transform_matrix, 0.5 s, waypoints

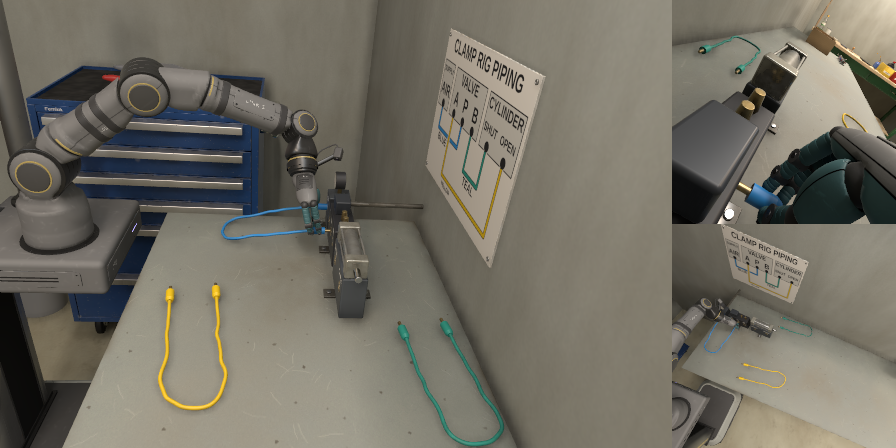R 594 -48 57, 22 -9 -97, -14 -99 6, 9, tips 12 26 105, 21 47 106, 5 48 105. Base. Camera 514 -951 571, 12 87 -48, 99 -9 9
matrix: 0.965 -0.139 0.220 0.594 -0.123 -0.989 -0.087 -0.048 0.230 0.057 -0.972 0.057; gripper: 0.009; thumb: 0.012 0.026 0.105; index: 0.021 0.047 0.106; middle: 0.005 0.048 0.105
base: 0.000 0.000 0.000

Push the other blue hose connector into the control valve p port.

matrix: 0.965 -0.138 0.223 0.598 -0.121 -0.989 -0.087 -0.047 0.232 0.057 -0.971 0.058; gripper: 0.000; thumb: 0.016 0.052 0.094; index: 0.017 0.033 0.100; middle: 0.004 0.036 0.099
